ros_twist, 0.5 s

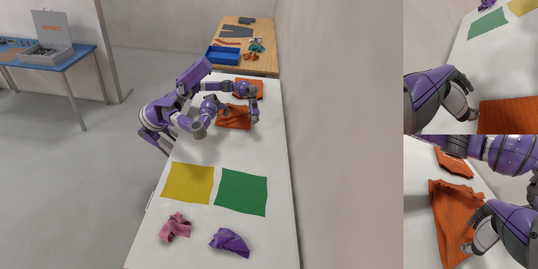R 426 35 889, 3 4 -100, 62 78 5, 42, tips 15 18 125, 21 75 126, 3 75 126, -12 76 122. L 650 44 894, -4 7 -100, -56 82 8, 41, tips 15 -19 124, 21 -75 125, 4 -75 125, -13 -75 121. Base. Camera 731 -1396 1956, -23 72 -66, 95 32 2

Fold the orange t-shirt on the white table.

right_twist: {linear: {x: -0.014, y: -0.041, z: -0.068}, angular: {x: 0.07, y: -0.06, z: 0.23}}
right_gripper: {position: 0.042}
right_thumb: {thumb_x: 0.000, thumb_y: 0.000, thumb_z: 0.000}
right_index: {index_x: 0.000, index_y: 0.000, index_z: 0.000}
right_middle: {middle_x: 0.000, middle_y: 0.000, middle_z: 0.000}
right_ring: {ring_x: 0.000, ring_y: 0.000, ring_z: 0.000}
left_twist: {linear: {x: -0.019, y: -0.002, z: -0.075}, angular: {x: 0.10, y: 0.08, z: 0.05}}
left_gripper: {position: 0.041}
left_thumb: {thumb_x: 0.000, thumb_y: 0.000, thumb_z: 0.000}
left_index: {index_x: 0.000, index_y: 0.000, index_z: 0.000}
left_middle: {middle_x: 0.000, middle_y: 0.000, middle_z: 0.000}
left_ring: {ring_x: 0.000, ring_y: 0.000, ring_z: 0.000}
cmd_vel: {linear: {x: 0.000, y: 0.000}, angular: {z: 0.000}}
